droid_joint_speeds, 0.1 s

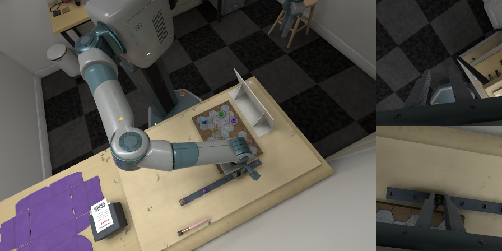R joints 92 28 -115 79 -96 64 -101, 744 -220 872, 19 -9 -98, -42 -91 0, 21. L joints 110 76 -118 103 93 -81 65, 519 538 977, 1 -1 -100, 64 -77 1, 42. Torso joints 742. Base. Camera 720 -365 1700, -34 22 -91, 77 63 -14

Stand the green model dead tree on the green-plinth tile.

[0.01, 0.00, 0.00, 0.01, 0.00, 0.01, 0.00, 1.00, 0.00, 0.00, 0.00, 0.00, 0.00, 0.00, 0.00, 0.67, 0.000, 0.000, 0.000, 0.00]
